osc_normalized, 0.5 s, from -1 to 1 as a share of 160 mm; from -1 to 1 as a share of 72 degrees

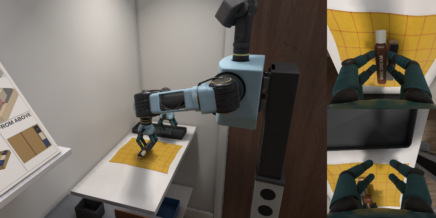R 443 -183 75, 0 0 -100, -100 -4 0, 34, tips 19 -25 131, 19 25 131, -19 25 131, -19 -25 131. L 482 1 63, 0 1 -100, 100 6 0, 20, tips 19 17 130, 19 -19 131, -19 -18 131, -19 18 130. Base. Camera -36 970 702, 37 -85 -37, -92 -39 -3

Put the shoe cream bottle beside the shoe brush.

[0.000, -0.003, -0.001, 0.000, 0.000, 0.000, 0.39, 0.000, 0.000, 0.000, 0.000, 0.000, 0.000, 0.000, 0.000, 0.000, 0.000, 0.000, 0.000, -0.046, -0.100, -0.197, -0.001, 0.001, -0.001, 0.91, 0.000, 0.014, 0.007, 0.000, -0.022, 0.015, 0.000, -0.022, 0.016, 0.000, 0.019, 0.014, 0.000, 0.000, 0.000]
